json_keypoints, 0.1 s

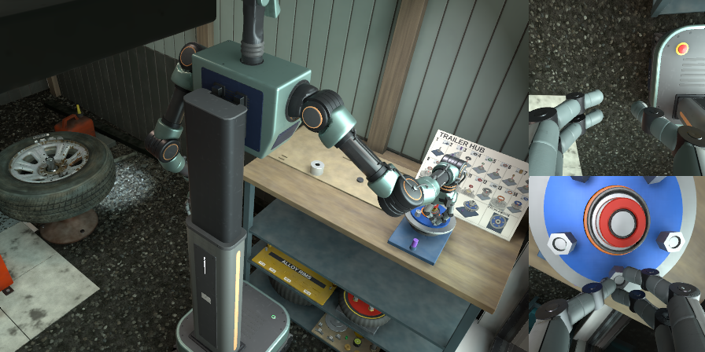R 414 -581 983, 5 -7 -100, 62 -78 9, 0, tips 0 -10 144, 12 14 146, -12 1 143. L 103 330 659, -1 12 -99, -8 -99 -12, 30, tips 0 24 145, 12 -23 147, -12 -23 147. Base. Camera -888 -731 2028, 64 45 -62, 61 -79 6
{"right": {"points": [408.0, -572.2, 1102.7, 408.0, -572.6, 982.3, 420.7, -588.5, 984.0], "thumb": [0.0, -9.8, 143.5], "index": [11.5, 14.1, 145.7], "middle": [-11.5, 1.1, 143.5]}, "left": {"points": [104.6, 315.5, 778.5, 100.7, 305.7, 656.4, 104.9, 354.7, 662.4], "thumb": [0.0, 24.0, 145.4], "index": [11.5, -22.7, 146.7], "middle": [-11.5, -22.7, 146.7]}, "base": [0.0, 0.0, 0.000]}

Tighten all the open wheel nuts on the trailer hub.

{"right": {"points": [411.0, -572.5, 1100.9, 411.1, -572.9, 980.5, 423.9, -588.6, 982.3], "thumb": [0.0, -2.7, 140.5], "index": [11.5, 8.2, 143.6], "middle": [-11.5, 0.4, 142.8]}, "left": {"points": [105.5, 315.3, 778.4, 101.4, 305.4, 656.4, 105.5, 354.6, 662.3], "thumb": [0.0, 24.3, 145.5], "index": [11.5, -23.0, 146.8], "middle": [-11.5, -23.0, 146.8]}, "base": [0.0, 0.1, 0.000]}
